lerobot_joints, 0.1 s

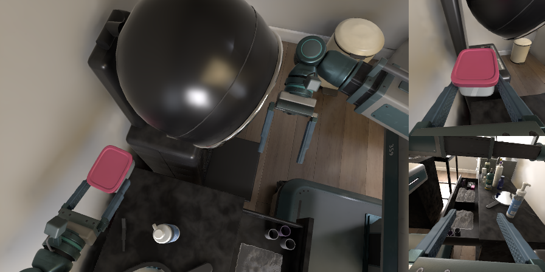R joints 21 7 7 68 -108 82, 442 -99 237, 3 93 -35, 100 -3 0, 80. L joints 8 168 206 67 -100 86, 808 65 227, -4 -92 -39, -100 4 0, 68. Torso joints 442. Camera 556 111 796, 12 -34 -93, -96 -27 -2
{"right_j1.pos": 21.5, "right_j2.pos": 6.5, "right_j3.pos": 6.5, "right_j4.pos": 68.1, "right_j5.pos": -108.4, "right_j6.pos": 82.4, "right_grip.pos": 100, "left_j1.pos": 8.5, "left_j2.pos": 168.1, "left_j3.pos": 206.0, "left_j4.pos": 66.5, "left_j5.pos": -99.9, "left_j6.pos": 85.7, "left_grip.pos": 85, "t1.pos": 442.4}

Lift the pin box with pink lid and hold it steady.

{"right_j1.pos": 21.2, "right_j2.pos": 5.9, "right_j3.pos": 5.9, "right_j4.pos": 67.0, "right_j5.pos": -108.0, "right_j6.pos": 82.2, "right_grip.pos": 100, "left_j1.pos": 8.3, "left_j2.pos": 167.8, "left_j3.pos": 205.8, "left_j4.pos": 65.5, "left_j5.pos": -99.7, "left_j6.pos": 85.6, "left_grip.pos": 73, "t1.pos": 470.0}
